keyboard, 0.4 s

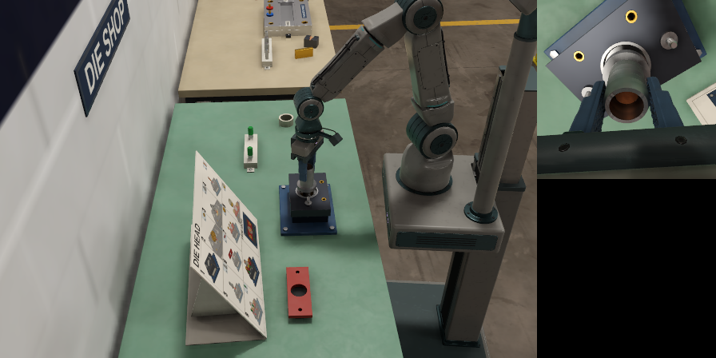R 81 1011 1322, 0 100 0, -49 0 -87, 40. Base. Camera 1155, -2 62 79, 100 3 0

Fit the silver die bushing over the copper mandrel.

> f16 x39
